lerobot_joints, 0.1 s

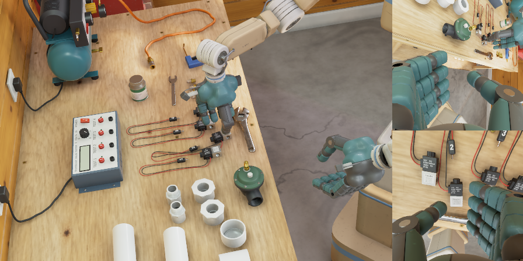R joints 30 36 69 -146 102 -60, 555 -465 974, -1 1 -100, -54 -84 0, 39, tips 0 -34 180, 43 31 183, 14 31 183, -14 31 183, -43 31 183. L joints 50 5 54 57 -90 79, 646 -36 1084, -2 -75 -66, -45 -58 68, 34, tips 0 32 180, 43 -28 183, 14 -28 183, -14 -28 183, -43 -28 183. Torso joints 689. Camera 1689 514 2359, -52 -51 -69, -61 78 -11
{"right_j1.pos": 30.1, "right_j2.pos": 35.7, "right_j3.pos": 69.3, "right_j4.pos": -146.0, "right_j5.pos": 101.9, "right_j6.pos": -60.2, "right_grip.pos": 25, "right_thumb_x.pos": 0.0, "right_thumb_y.pos": -34.4, "right_thumb_z.pos": 180.5, "right_index_x.pos": 42.7, "right_index_y.pos": 30.8, "right_index_z.pos": 183.3, "right_middle_x.pos": 14.2, "right_middle_y.pos": 30.8, "right_middle_z.pos": 183.3, "right_ring_x.pos": -14.2, "right_ring_y.pos": 30.8, "right_ring_z.pos": 183.3, "right_little_x.pos": -42.7, "right_little_y.pos": 30.8, "right_little_z.pos": 183.3, "left_j1.pos": 49.8, "left_j2.pos": 4.9, "left_j3.pos": 54.4, "left_j4.pos": 57.2, "left_j5.pos": -89.9, "left_j6.pos": 79.2, "left_grip.pos": 22, "left_thumb_x.pos": 0.0, "left_thumb_y.pos": 31.7, "left_thumb_z.pos": 180.3, "left_index_x.pos": 42.7, "left_index_y.pos": -28.5, "left_index_z.pos": 183.1, "left_middle_x.pos": 14.2, "left_middle_y.pos": -28.5, "left_middle_z.pos": 183.1, "left_ring_x.pos": -14.2, "left_ring_y.pos": -28.5, "left_ring_z.pos": 183.1, "left_little_x.pos": -42.7, "left_little_y.pos": -28.5, "left_little_z.pos": 183.1, "t1.pos": 688.7}

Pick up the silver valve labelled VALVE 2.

{"right_j1.pos": 29.4, "right_j2.pos": 33.8, "right_j3.pos": 66.2, "right_j4.pos": -147.9, "right_j5.pos": 98.1, "right_j6.pos": -61.5, "right_grip.pos": 26, "right_thumb_x.pos": 0.0, "right_thumb_y.pos": -34.7, "right_thumb_z.pos": 180.7, "right_index_x.pos": 42.7, "right_index_y.pos": 31.8, "right_index_z.pos": 183.6, "right_middle_x.pos": 14.2, "right_middle_y.pos": 31.8, "right_middle_z.pos": 183.6, "right_ring_x.pos": -14.2, "right_ring_y.pos": 31.8, "right_ring_z.pos": 183.6, "right_little_x.pos": -42.7, "right_little_y.pos": 31.8, "right_little_z.pos": 183.6, "left_j1.pos": 49.8, "left_j2.pos": 4.9, "left_j3.pos": 54.5, "left_j4.pos": 57.3, "left_j5.pos": -89.9, "left_j6.pos": 79.2, "left_grip.pos": 22, "left_thumb_x.pos": 0.0, "left_thumb_y.pos": 32.2, "left_thumb_z.pos": 180.0, "left_index_x.pos": 42.7, "left_index_y.pos": -28.9, "left_index_z.pos": 183.2, "left_middle_x.pos": 14.2, "left_middle_y.pos": -28.9, "left_middle_z.pos": 183.2, "left_ring_x.pos": -14.2, "left_ring_y.pos": -28.9, "left_ring_z.pos": 183.2, "left_little_x.pos": -42.7, "left_little_y.pos": -28.9, "left_little_z.pos": 183.2, "t1.pos": 688.7}
